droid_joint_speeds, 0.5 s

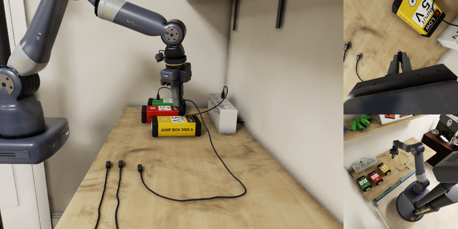R joints 5 39 70 11 67 26, 594 -10 1011, 9 17 -98, 57 80 19, 12. Torso joints 511. Base. Camera 560 -882 1223, 1 96 -28, 100 -1 2

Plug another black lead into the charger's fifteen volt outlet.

[-0.56, 0.08, -0.12, -0.31, -0.53, -0.16, 1.00, 0.000, 0.000, 0.000, 0.000]
